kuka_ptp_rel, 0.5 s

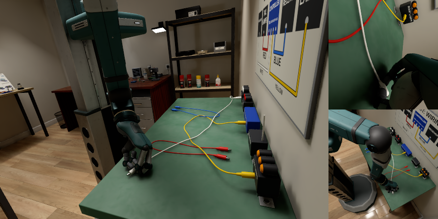R joints 37 89 104 -60 -45, 405 -278 -1, -2 -52 -86, 100 -5 0, 0, tips 17 37 106, 18 59 107, 6 44 65. Torso joints 936. Base. Camera 716 -506 298, -58 75 -33, 81 57 -12

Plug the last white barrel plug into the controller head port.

PTP_REL {A1 -4.44, A2 -8.50, A3 7.34, A4 6.46, A5 -10.71}
SET_thumb({thumb_x -1.4, thumb_y -7.1, thumb_z 4.9})
SET_index({index_x -1.9, index_y 6.8, index_z 4.4})
SET_middle({middle_x 0.0, middle_y 2.0, middle_z -4.6})
